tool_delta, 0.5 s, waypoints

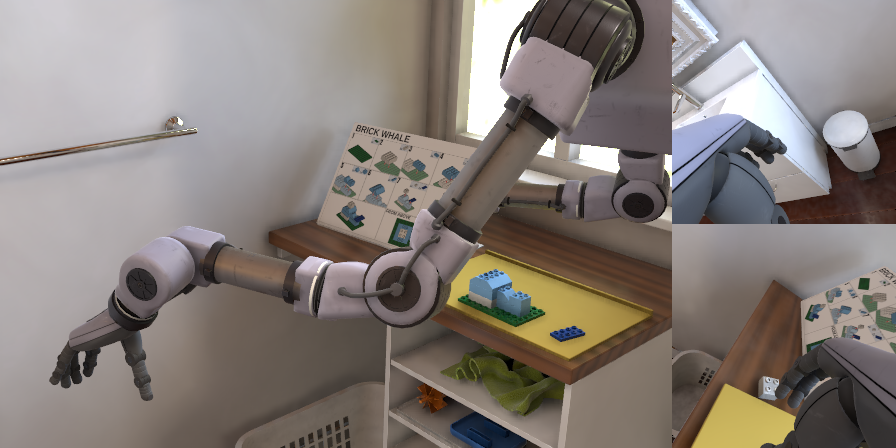R 239 653 1690, 0 100 -1, -50 0 86, 44, tips 15 18 124, 23 76 125, 5 76 125, -11 40 66, -27 38 60. L -311 605 1018, 0 100 0, 89 0 -46, 96, tips 15 12 123, 26 -105 124, 5 -106 125, -16 -106 122, -40 -102 103. Base. Camera 758, 0 34 94, 100 -1 0

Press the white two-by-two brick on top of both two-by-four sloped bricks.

R500553500499500574501t500499500i500500500m500500500r500500500l500500500 L500500500500500500500 B500500500
